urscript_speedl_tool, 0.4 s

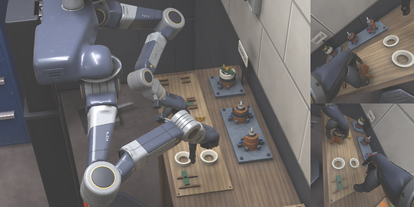R 89 1177 1154, 0 100 0, 56 0 83, 47, tips 15 4 124, 16 89 126, 6 43 74, -10 40 66, -22 39 60. L 21 1246 1359, 1 100 -7, -97 0 -26, 36, tips 15 -12 124, 15 -82 126, 6 -44 74, -10 -41 66, -21 -39 60. Base. Camera 1299, -3 64 76, 100 5 0

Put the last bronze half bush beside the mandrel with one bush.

speedl(in_tool([0.001, 0.000, -0.001, 0.00, 0.00, 0.00]), a=5) # right
rq_move(131) # right
set_thumb([0.000, 0.000, 0.000]) # right
set_index([0.000, 0.000, 0.000]) # right
set_middle([0.000, 0.000, 0.000]) # right
set_ring([0.000, 0.000, 0.000]) # right
set_little([0.000, 0.000, 0.000]) # right
speedl(in_tool([0.000, 0.002, 0.016, 0.00, 0.00, 0.00]), a=5) # left
rq_move(160) # left
set_thumb([0.000, 0.000, 0.000]) # left
set_index([0.000, 0.000, 0.000]) # left
set_middle([0.000, 0.000, 0.000]) # left
set_ring([0.000, 0.000, 0.000]) # left
set_little([0.000, 0.000, 0.000]) # left
set_base([0.000, 0.000, 0.000])
